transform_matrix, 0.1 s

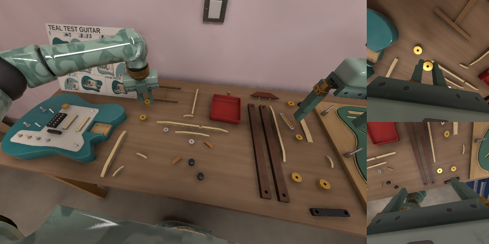R 393 -265 1120, 0 0 -100, 0 -100 0, 110. L 523 224 967, 0 0 -100, 37 -93 0, 22. Base. Head 10 52. Camera 143 13 1360, 61 11 -79, 17 -98 0
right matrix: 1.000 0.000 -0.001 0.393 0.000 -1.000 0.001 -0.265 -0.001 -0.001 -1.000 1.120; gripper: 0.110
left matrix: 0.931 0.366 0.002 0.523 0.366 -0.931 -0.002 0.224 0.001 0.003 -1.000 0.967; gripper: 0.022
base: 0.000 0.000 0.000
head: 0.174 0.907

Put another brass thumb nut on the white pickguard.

right matrix: 1.000 0.000 -0.001 0.393 0.000 -1.000 0.000 -0.265 -0.001 0.000 -1.000 1.120
left matrix: 0.799 0.602 -0.001 0.514 0.602 -0.799 0.007 0.271 0.003 -0.006 -1.000 0.966; gripper: 0.000
head: 0.173 0.908
